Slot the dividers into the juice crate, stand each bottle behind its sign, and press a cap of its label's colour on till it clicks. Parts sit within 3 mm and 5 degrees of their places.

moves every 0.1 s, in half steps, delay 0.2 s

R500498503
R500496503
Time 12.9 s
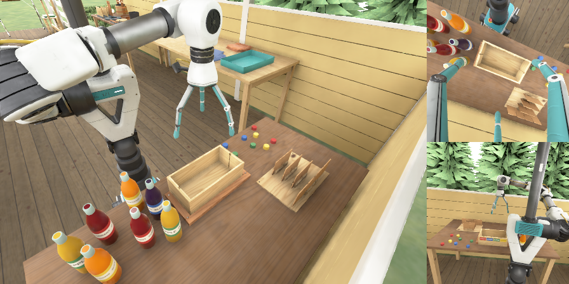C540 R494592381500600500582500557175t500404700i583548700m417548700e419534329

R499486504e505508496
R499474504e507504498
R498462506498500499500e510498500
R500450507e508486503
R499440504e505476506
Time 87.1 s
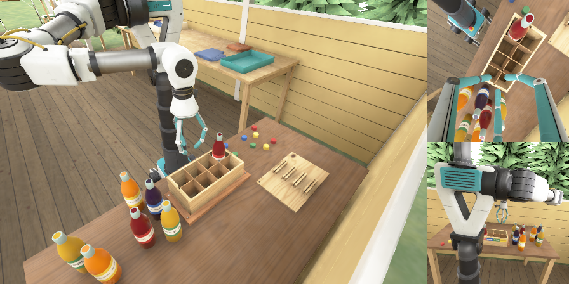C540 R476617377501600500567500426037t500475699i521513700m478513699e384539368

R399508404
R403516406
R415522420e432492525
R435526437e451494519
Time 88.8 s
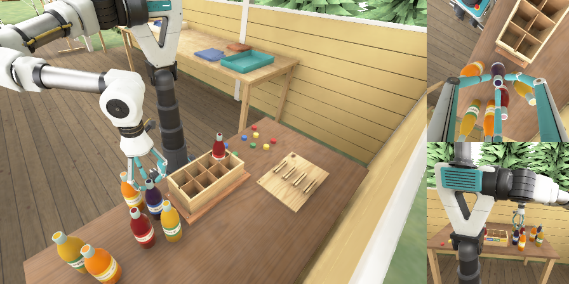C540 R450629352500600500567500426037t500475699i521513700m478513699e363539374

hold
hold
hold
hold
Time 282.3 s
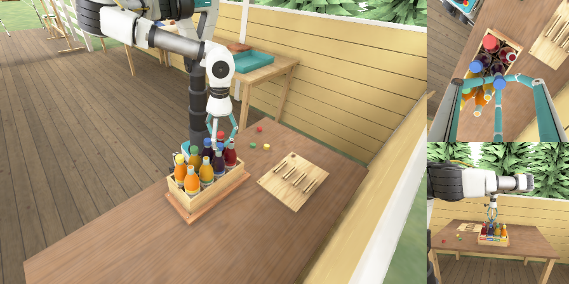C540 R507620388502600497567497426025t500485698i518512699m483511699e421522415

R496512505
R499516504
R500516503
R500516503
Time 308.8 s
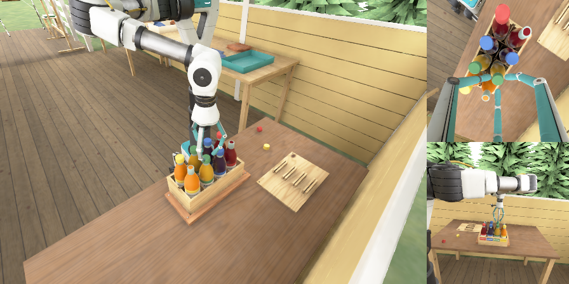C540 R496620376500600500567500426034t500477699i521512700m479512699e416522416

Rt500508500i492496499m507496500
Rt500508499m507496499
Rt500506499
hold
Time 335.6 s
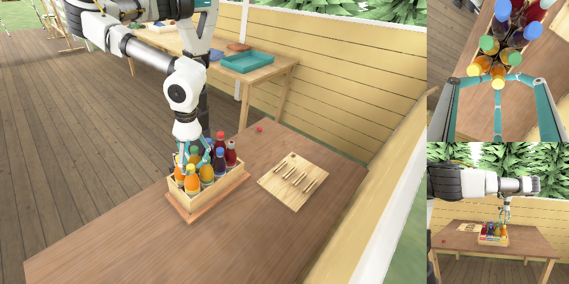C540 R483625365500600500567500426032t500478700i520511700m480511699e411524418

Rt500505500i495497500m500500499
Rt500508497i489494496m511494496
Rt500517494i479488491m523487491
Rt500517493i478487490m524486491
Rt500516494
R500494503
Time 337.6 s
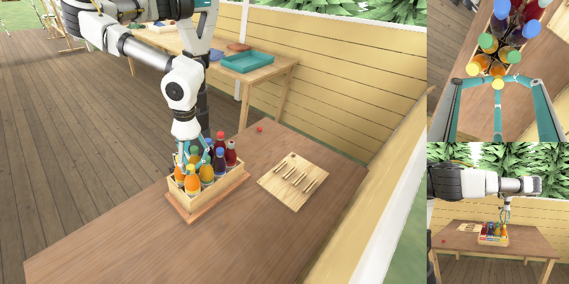C540 R483624364502600498567497426025t500483699i516510699m482510699e409524418

R501496506
R501502506
R501506506
R502504504
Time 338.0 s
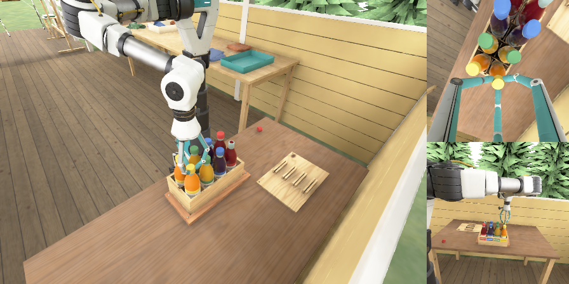C540 R483625364502600498567497426025t500483699i516510699m482510699e409524418

R500500503
Rt500515495i478487491m524488491
Ri479487491m523488491
hold
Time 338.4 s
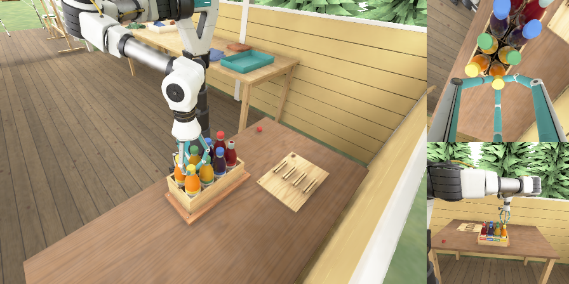C540 R483625365502600498567497426025t500483699i516510699m482510699e410525418

hold
Rt500508498i489494496m512494496
Rt500501500i499500500m500500501
Rt500499500i501500500m499500500
Rt500498500i501500500m499501500
R500500503t500498500i501501500m499501500
Rt500498500i502501500m498501500
Rt500492500i508505500m493504500
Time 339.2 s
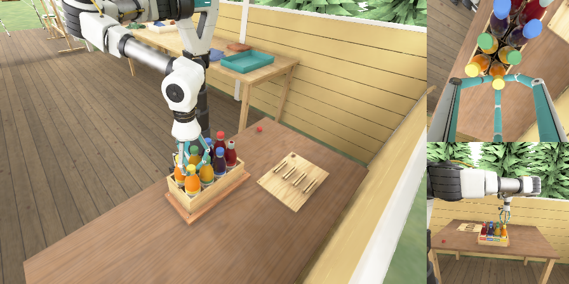C540 R483626364502600498567497426030t500480699i519511700m481512700e410525418

Rt500487501i511506500m490505500
hold
Rt500494500
hold
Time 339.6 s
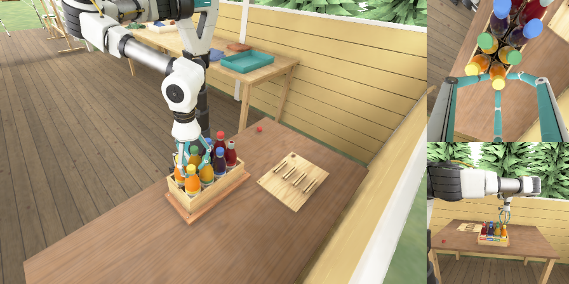C540 R483626365502600498567497426053t500467700i529517700m471516700e410525418

hold
R500486503
R499468504
R505452511
R512450521
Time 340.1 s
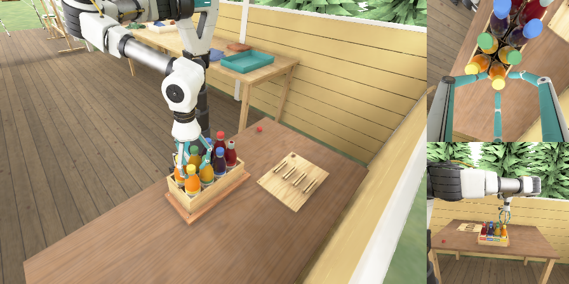C540 R483625364502600498567497426056t500466699i530518700m470517700e409524418

R528452540502500497500e492482504
R546456566504500491500e489484505
R562460588506498485500e482488507
R570466604509496482500e482494507
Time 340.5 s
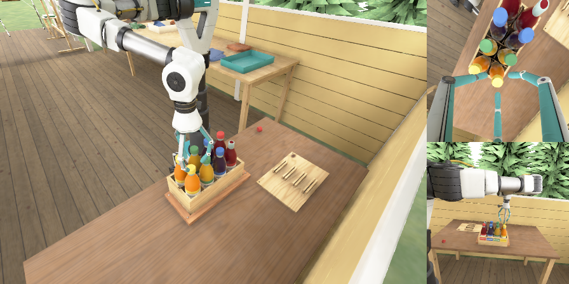C540 R486618368503600498567496426056t500466699i530518700m470517700e408521419

R576476613509494477500e482498507
R578490617509494477500
R580502618509494477500
R581512616511494478500
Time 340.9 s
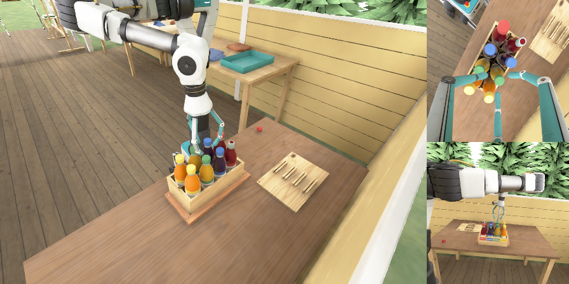C540 R496613382512599502568493427056t500466699i530518700m470517700e406520420

R579520615511494478500
R579528615508494479500e512524494
R578534614508494479500e518524493
R578538614509494477500e523528492
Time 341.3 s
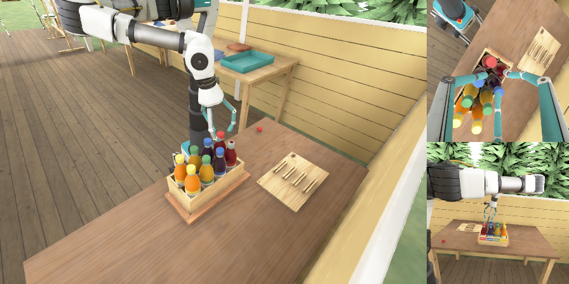C540 R512615404526596508569488429056t500466699i530518700m470517700e407524419

R576542613509494477500
R574546612508494476500
R574548612508494476500
R574550612508494476500
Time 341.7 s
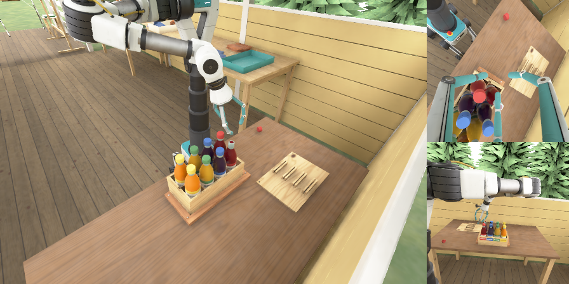C540 R525621422537592513570482431056t500466699i530518700m470517700e412529418

R576552610507494478500e538564496
R576554610507494478500e543572499
R576556610507494478500e544584505
R574558609508496476500e541596512
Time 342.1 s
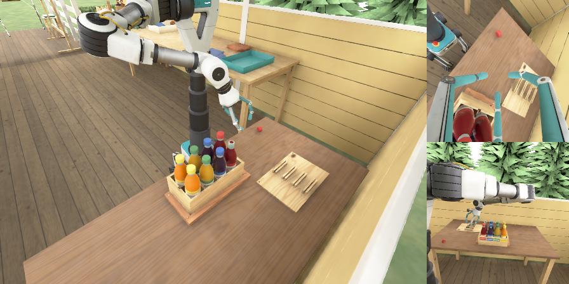C540 R538630440547586518569476432056t500466699i530518700m470517700e419540416

R574558609508496476500
R574560609506496475500
R572560608506496475500
R572564608508498476500
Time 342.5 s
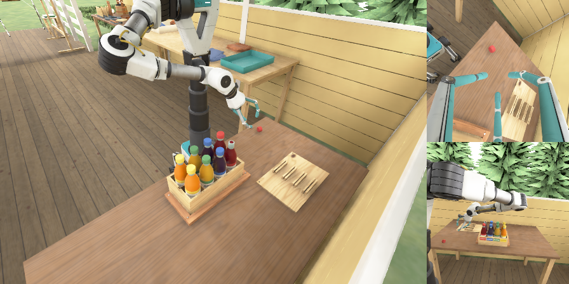C540 R551639458557579523568470433056t500466699i530518700m470517700e427556419

R570564604508498476500
R568566600508500476500
R558564587507500478500
R543558566508500476500
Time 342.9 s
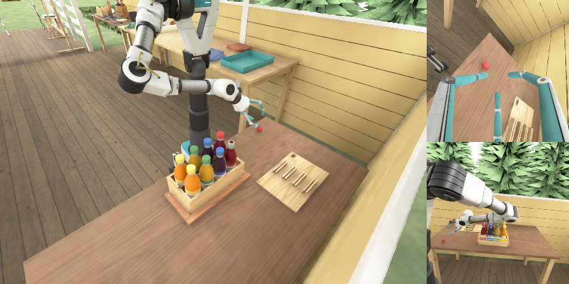C540 R564649475566569528565464433056t500466699i530518700m470517700e434578428

R526552542509500477500
R512552521509500477500
R501544508506502482500
R498530503504502488500
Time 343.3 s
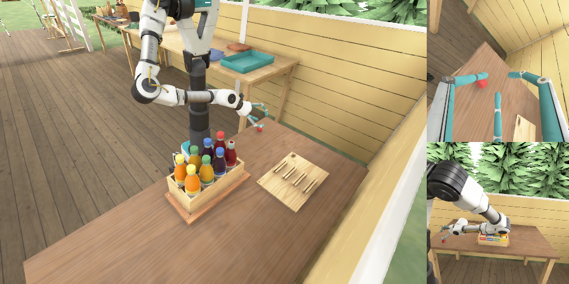C540 R571658486575559531560460431056t500466699i530518700m470517700e433592439

hold
hold
hold
hold
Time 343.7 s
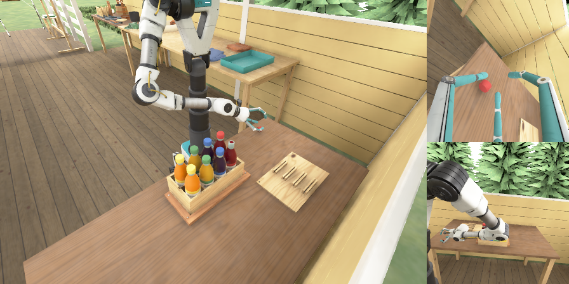C540 R572663486579553532557458430056t500466699i530518700m470517700e431596443

R502512504
R504528505
R505536504
R505534504
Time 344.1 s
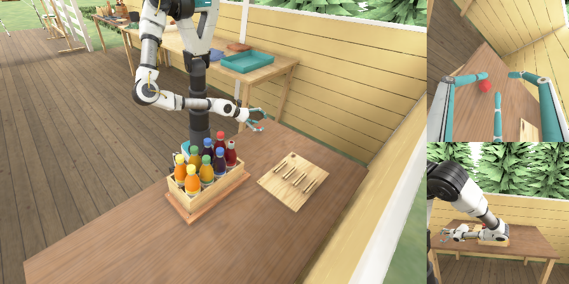C540 R572664486579553532557458430056t500466699i530518700m470517700e431597444

R503530502
R500526503
R500518503
hold
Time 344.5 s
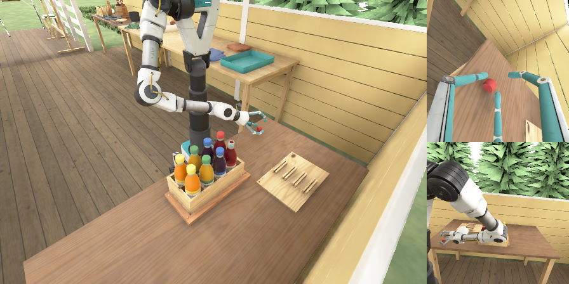C540 R572670486579553532557458430056t500466699i530518700m470517700e433599446

hold
hold
hold
Rt500504501m505497501
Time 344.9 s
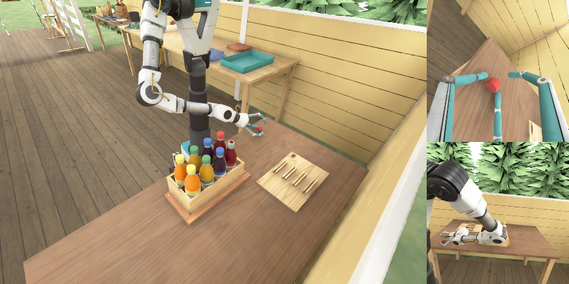C540 R572672486579553532557458430056t500466699i530518700m470517700e433599447

hold
Rt500505501m506497501
Rt500506500m507497500
Rt500507500m507496499
Rt500507500m507496499
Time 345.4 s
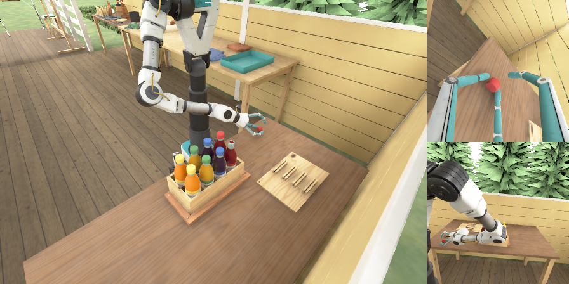C540 R572672486579553532557458430046t500472700i530518700m477513701e433599447

Rt500507499m505497499
Rt500508499m507495499
Rt500510498m507493498
Rt500510497m506491497
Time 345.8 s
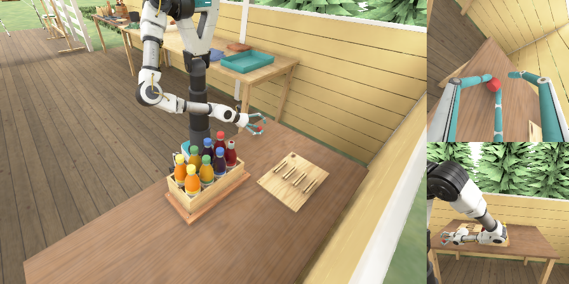C540 R572672486579553532557458430040t500478700i530518700m481513701e433599447

Rt500510497m505489497
Rt500510497
Rm505489498
hold
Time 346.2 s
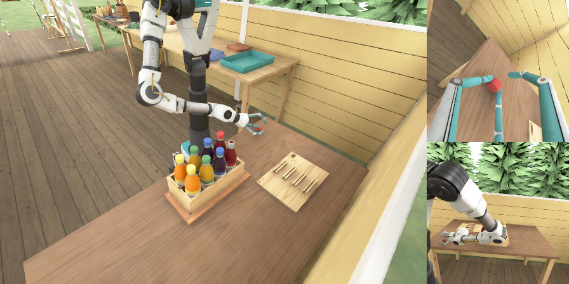C540 R572672486579553532557458430040t500480700i530518700m480514701e433599447

R500494503498500503500
R500486500496500509500e512478474
R501480498493500517500e526462457
R504480495489500529500e547448445
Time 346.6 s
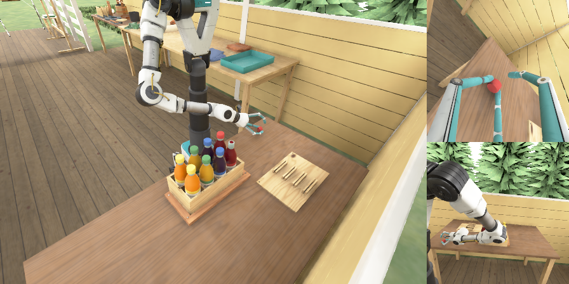C540 R572671486578554531558458430040t500481699i530518700m477513702e433598446

R506480495486500537500
R508482496485498541500
R506484495484498543500
R506488495482500544500
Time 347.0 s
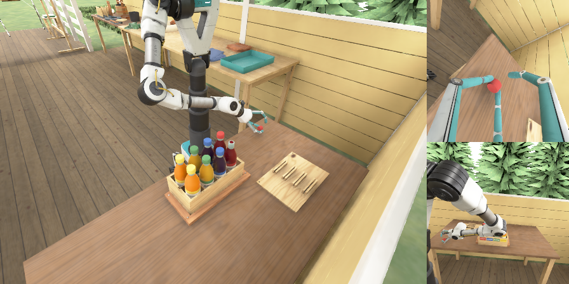C540 R573669485567569527564464433040t500481699i530518700m477513702e442590437

R506490495482500544500
R506492495481500543500
R506492495481498543500e609438486
R506496495482500544500e611440497
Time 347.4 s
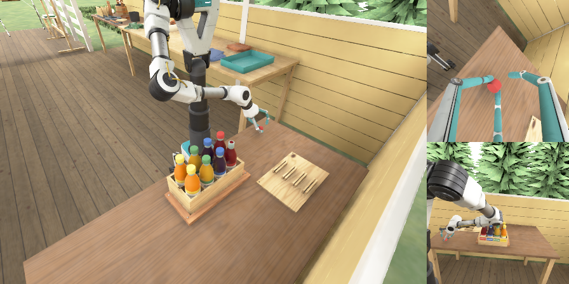C540 R572669483548585520572474436040t500482699i530518700m477513702e458580432

R506498495482500544500
R506502495482500544500
R508502496482500544500
R508506496481500543500
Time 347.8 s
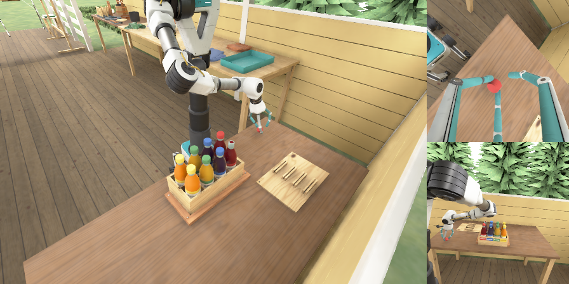C540 R572670481526596511577486438040t500482699i530518700m477513702e476572433

R508508496481500543500
R506510495481500543500
R506512495484500538500
R505516496488500531500e569494555
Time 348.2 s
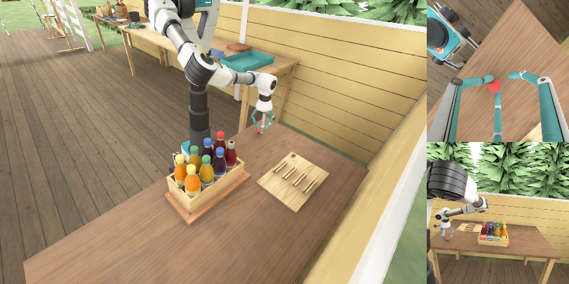C540 R572672479502600500579499439040t500482699i530518700m477513702e493567441

R503514500492500521500e545496540
Re525498523
hold
hold
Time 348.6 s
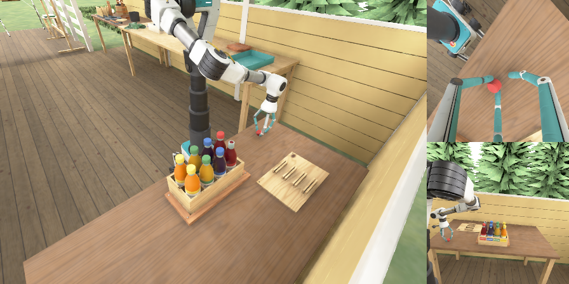C540 R571674478487599495578507438040t500482699i530518700m477513702e502567448

hold
hold
R500500503500500497500
R499502502501500496500
R499502502502500494500
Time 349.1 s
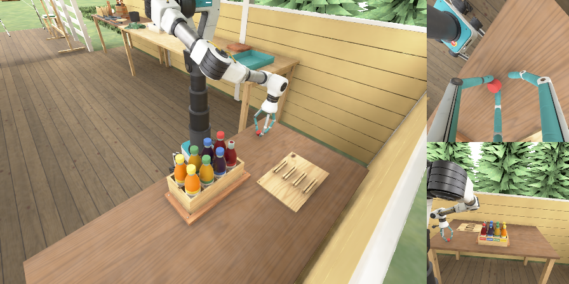C540 R571674478487599495578507438040t500482699i530518700m477513702e502567448

R497502500503500492500
R499502502
hold
hold
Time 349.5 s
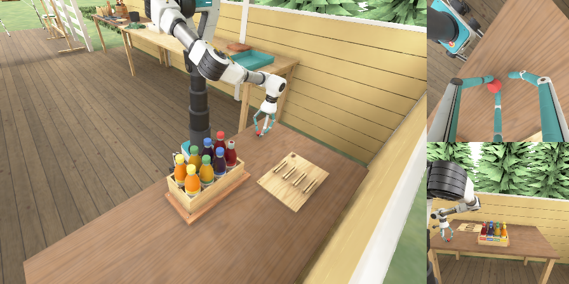C540 R571675478491600496579505438040t500482699i530518700m477513702e500567446

hold
hold
hold
R499500502
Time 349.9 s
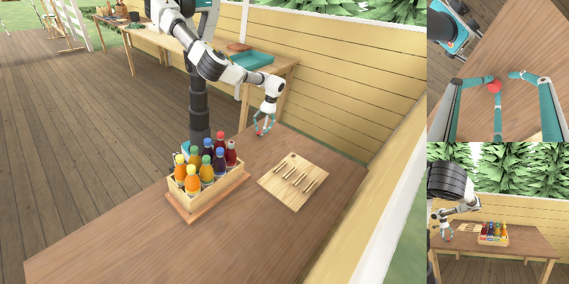C540 R571675478491600496579505439040t500482699i530518700m477513702e500567446

hold
hold
Rt500501500m504495499
Rt500499500m500499500
Ri501501500m499500500
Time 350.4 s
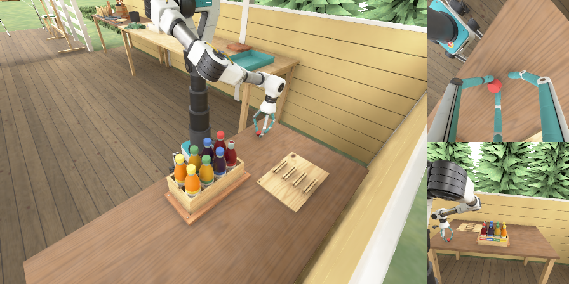C540 R571675478491600496579505439040t500481699i530518700m477513702e500567446

Rt500499500i502501500m498501500
R502500501t500499500i503502500m498501500
Rt500497500i504502500m498501500
Rt500490500i507504500m495503499
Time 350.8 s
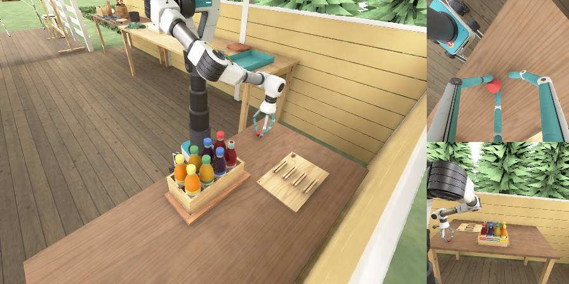C540 R571675478491600496579505438044t500479700i531518700m475515702e500567446

Ri508505500m497502498
Ri508504500m499501498
Rt500498500i506504500m501499499
R500492503
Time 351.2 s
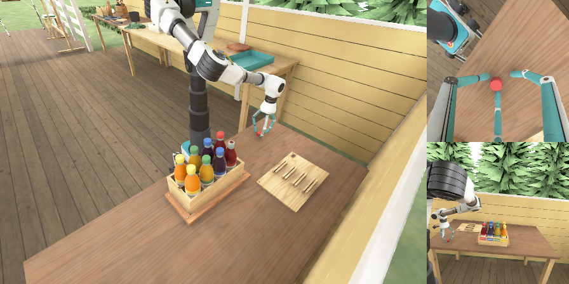C540 R571675478491600496579505438057t500470700i537521699m472517700e500567446

R499476502i503502501
R497468500500500497500i500500501
R492468497503500492500i496497500
R491478496505500489500i494496500
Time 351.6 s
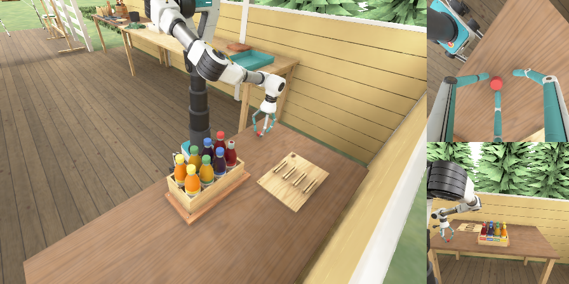C540 R571672478492600496579504439060t500469700i540524700m473516700e499566445

R489484495505500486500i494496500
R494490495504500488500i495497500
R494494498i495498500
Ri496498500
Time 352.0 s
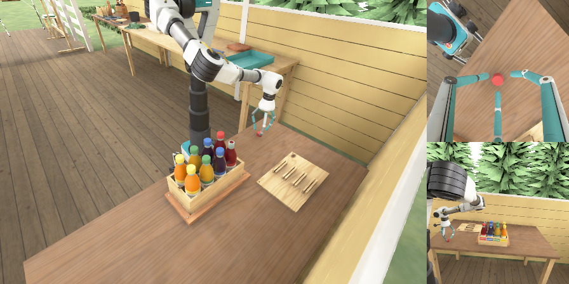C540 R570670477499600499579501439055t500469700i533519700m473516700e493565440

Ri496498500
Ri497498500
hold
R500500503
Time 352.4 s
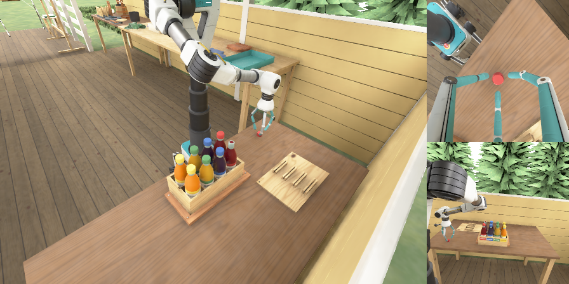C540 R570669477500600500579500439051t500469700i528517700m473516700e492566439

R500512503i499499500e503500502
R500524503
R500532503
R500530503
R500520503
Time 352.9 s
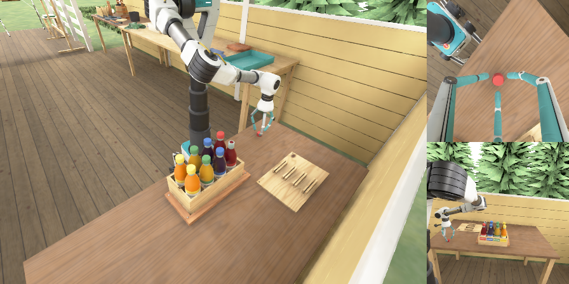C540 R570672477500600499579500439050t500469700i527516700m473516700e493566440

hold
hold
hold
hold
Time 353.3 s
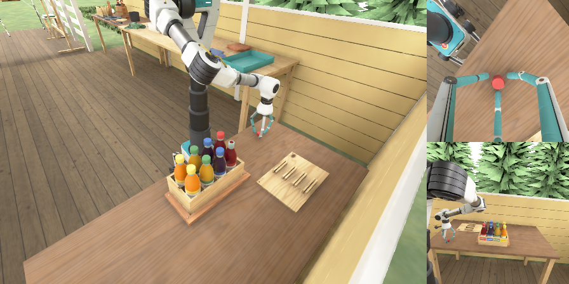C540 R570675477500600500579500438050t500469700i527516700m473516700e493568441

Rt500505500i495497500m505497500
hold
Rt500505500i495497500m505497500
Rt500505500i495497500m505497500
Rt500505500i495497500m505497500
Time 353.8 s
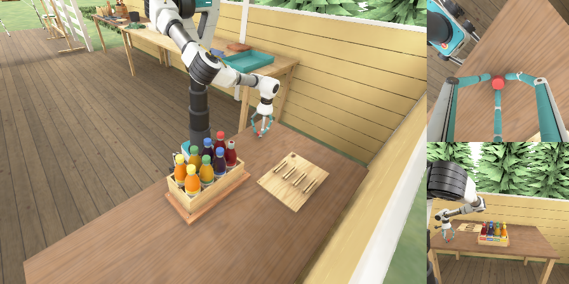C540 R570675477500600500579500439039t500474700i522513700m477513700e493568441

Rt500505500i495497500m505497500
Rt500505500i495497500m505497500
Rt500501500i499500500m501500500
Rt500507497i490494496m510494496
